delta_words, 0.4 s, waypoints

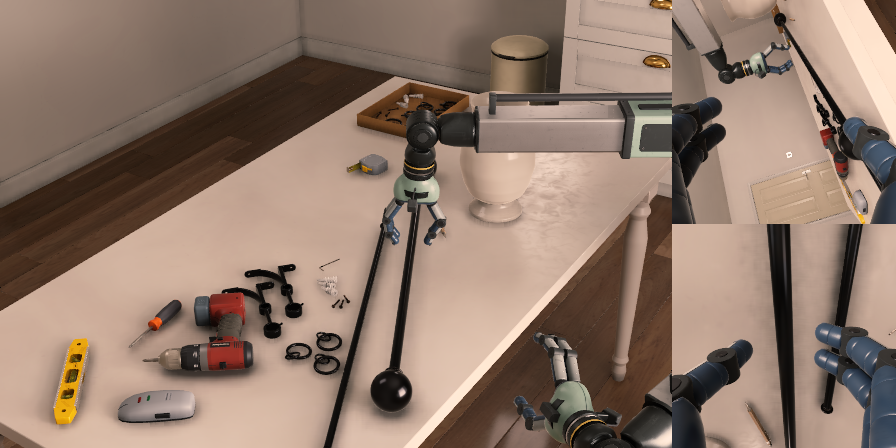R 112 1037 1752, -8 100 5, -99 -9 13, 49, tips 0 -34 145, 12 32 146, -12 32 147. L 266 974 1220, -27 9 96, -33 93 -18, 95, tips 0 57 145, 12 -56 147, -12 -55 147. Camera 1127, -2 50 87, 100 4 0

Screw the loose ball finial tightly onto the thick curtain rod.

R right 5 up 59 near 3 tipaway 0 close 1t500500500i500500500m500499500 L away 1 open 1t500500500i500500500m500499500
